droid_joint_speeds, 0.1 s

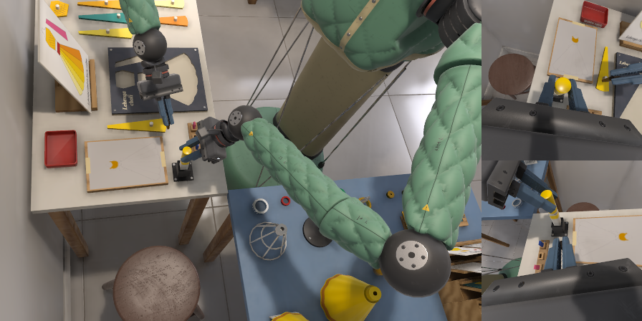R joints 89 50 -133 119 32 -4 -145, 603 -110 138, 19 74 -64, 97 -26 -1, 5. L joints 80 33 -120 123 16 -59 -89, 622 -2 135, 56 -31 -76, -48 -88 0, 24. Torso joints 828. Camera 986 332 1171, -41 -20 -89, -76 61 22

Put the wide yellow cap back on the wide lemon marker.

[0.00, 0.00, 0.00, 0.00, 0.00, 0.00, 0.00, 1.00, 0.00, 0.00, 0.00, 0.00, 0.00, 0.00, 0.00, 1.00, 0.000]
